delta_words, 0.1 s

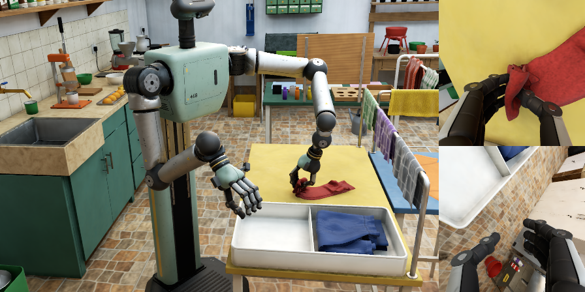R 58 647 1086, 47 75 -47, 53 -66 -52, 40, tips 0 -30 145, 23 28 147, 0 28 147, -23 28 147. L 308 827 1589, -31 93 19, 80 37 -47, 9, tips 0 13 143, 23 -11 146, 0 -14 147, -23 -11 146. Base. Camera 869, -1 37 93, 100 4 0

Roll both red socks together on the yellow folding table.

R right 0 tipaway 0 close 1t500500500i500500500m500500500r500500500 L right 2 up 6 near 2 tipaway 2 tipleft 3 close 9t500495498i500501500m500505499r500502499 B500500500
